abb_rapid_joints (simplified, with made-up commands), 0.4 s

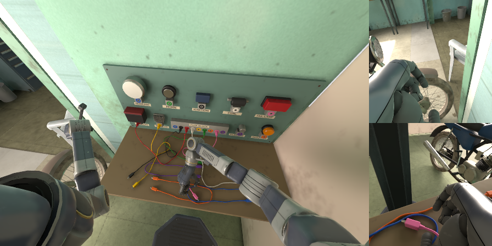R joints -5 40 -62 45 76 -100 -84, 289 3 32, -37 -36 -86, -73 68 3, 24, tips 16 20 106, 16 74 107, 7 44 74, -10 40 66, -21 39 60. L joints 58 30 -23 74 -19 -60 79, 478 638 164, 48 16 -86, 18 -98 -9, 25, tips 16 -20 106, 16 -75 107, 6 -43 74, -10 -40 66, -22 -39 59. Torso joints 739. Base. Camera 110 13 757, 64 9 -76, 15 -99 0
T_ROB_R: MoveAbsJ [-5.3,40.0,-62.4,44.6,76.3,-99.5,-83.8], v10, fine, tool0;
T_ROB_R: g_MoveTo 24.3;
T_ROB_R: Set_thumb [16.4,19.6,106.3];
T_ROB_R: Set_index [16.4,74.1,107.3];
T_ROB_R: Set_middle [6.6,43.5,74.0];
T_ROB_R: Set_ring [-9.6,40.4,66.0];
T_ROB_R: Set_little [-21.5,38.8,59.6];
T_ROB_L: MoveAbsJ [57.5,29.6,-22.8,73.8,-18.6,-59.7,79.4], v10, fine, tool0;
T_ROB_L: g_MoveTo 24.5;
T_ROB_L: Set_thumb [16.2,-19.5,106.1];
T_ROB_L: Set_index [16.3,-74.9,107.5];
T_ROB_L: Set_middle [6.5,-43.2,74.1];
T_ROB_L: Set_ring [-9.7,-40.5,66.0];
T_ROB_L: Set_little [-21.5,-39.3,59.2];
Set_torso [739.5];
Set_base [0.0,0.0,0.0];

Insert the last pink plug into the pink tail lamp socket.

T_ROB_R: MoveAbsJ [-4.4,38.9,-62.8,45.3,75.5,-99.2,-84.2], v20, fine, tool0;
T_ROB_R: g_MoveTo 18.0;
T_ROB_R: Set_thumb [16.4,23.6,106.3];
T_ROB_R: Set_index [16.4,69.1,107.3];
T_ROB_R: Set_middle [6.6,43.5,74.1];
T_ROB_R: Set_ring [-9.7,40.2,65.4];
T_ROB_R: Set_little [-21.3,38.8,59.6];
T_ROB_L: Set_thumb [16.6,-19.3,106.2];
T_ROB_L: Set_index [16.1,-75.0,107.4];
T_ROB_L: Set_middle [5.7,-43.1,73.8];
T_ROB_L: Set_ring [-9.8,-39.7,65.4];
T_ROB_L: Set_little [-21.4,-39.2,58.5];
Set_base [0.0,0.2,0.0];
